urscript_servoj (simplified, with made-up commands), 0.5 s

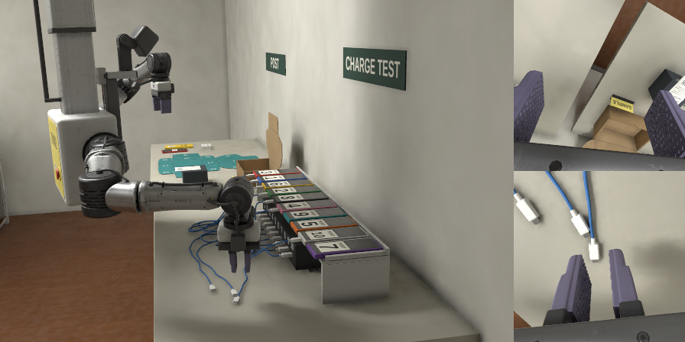R joints 95 108 -94 79 94 -90 88, 226 -774 86, 5 8 -100, 89 -46 0, 21. L joints 122 51 -79 124 128 -106 81, 330 207 347, 0 0 -100, 0 100 0, 94. Torso joints 260. Base. Camera -262 -1971 613, 40 89 -23, 91 -42 -3
right: servoj([1.6588, 1.8936, -1.6441, 1.3726, 1.6359, -1.5763, 1.5335])
right: rq_move(199)
left: servoj([2.1335, 0.8902, -1.3852, 2.1661, 2.2377, -1.8526, 1.4092])
left: rq_move(0)
set_torso([0.260])
set_base([0.000, 0.000, 0.0000])

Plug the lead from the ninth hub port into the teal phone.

right: servoj([1.7003, 1.9219, -1.6792, 1.3751, 1.6288, -1.5694, 1.6259])
left: servoj([2.1324, 0.8907, -1.3858, 2.1679, 2.2364, -1.8513, 1.4095])
